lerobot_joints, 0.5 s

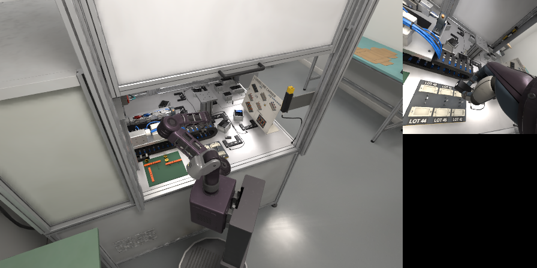R joints 122 -2 97 126 -76 -48 -68, 288 -499 277, 1 0 -100, 33 -94 0, 6, tips 13 27 104, 13 55 105, 5 37 53, -9 35 47, -18 35 43. Torso joints 732. Base. Camera -113 486 1252, 28 -67 -69, -92 -38 0
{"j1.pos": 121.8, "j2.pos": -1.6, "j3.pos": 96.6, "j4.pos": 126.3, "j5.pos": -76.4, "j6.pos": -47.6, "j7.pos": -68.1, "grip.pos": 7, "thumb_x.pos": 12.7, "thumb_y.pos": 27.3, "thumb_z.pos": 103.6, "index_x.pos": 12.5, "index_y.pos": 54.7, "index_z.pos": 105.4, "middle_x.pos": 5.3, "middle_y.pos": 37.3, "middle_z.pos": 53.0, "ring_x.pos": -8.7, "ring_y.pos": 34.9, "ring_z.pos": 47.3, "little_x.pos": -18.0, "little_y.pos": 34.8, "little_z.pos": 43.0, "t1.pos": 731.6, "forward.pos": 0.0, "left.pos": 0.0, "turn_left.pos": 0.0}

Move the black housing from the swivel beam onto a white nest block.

{"j1.pos": 114.9, "j2.pos": 5.6, "j3.pos": 101.5, "j4.pos": 124.4, "j5.pos": -62.1, "j6.pos": -52.7, "j7.pos": -83.4, "grip.pos": 0, "thumb_x.pos": 13.7, "thumb_y.pos": 40.3, "thumb_z.pos": 99.0, "index_x.pos": 15.0, "index_y.pos": 39.9, "index_z.pos": 100.6, "middle_x.pos": 5.2, "middle_y.pos": 37.4, "middle_z.pos": 53.0, "ring_x.pos": -8.9, "ring_y.pos": 35.1, "ring_z.pos": 47.0, "little_x.pos": -17.7, "little_y.pos": 34.8, "little_z.pos": 42.9, "t1.pos": 731.5, "forward.pos": 0.0, "left.pos": 0.1, "turn_left.pos": 0.0}
